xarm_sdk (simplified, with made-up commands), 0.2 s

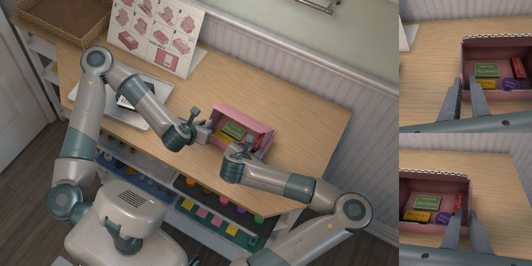R 587 -107 992, 73 1 -68, -6 -100 -7, 16. L 584 93 991, 73 1 -68, 8 -99 7, 16. Base. Camera -110 -291 2224, 45 27 -85, 54 -84 2
right.set_servo_cartesian([587.5, -107.2, 992.5, -174.2, -46.9, -7.4])
right.set_gripper_position(107)
left.set_servo_cartesian([583.6, 92.7, 991.5, 173.8, -46.9, 9.4])
left.set_gripper_position(108)
base.move(0.0, 0.0, 0.0)

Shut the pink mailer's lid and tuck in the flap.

right.set_servo_cartesian([580.4, -104.4, 1002.6, -177.0, -46.3, -3.4])
right.set_gripper_position(253)
left.set_servo_cartesian([587.3, 109.2, 993.9, 171.0, -44.4, 9.9])
left.set_gripper_position(88)
base.move(-0.2, 0.0, 0.0)
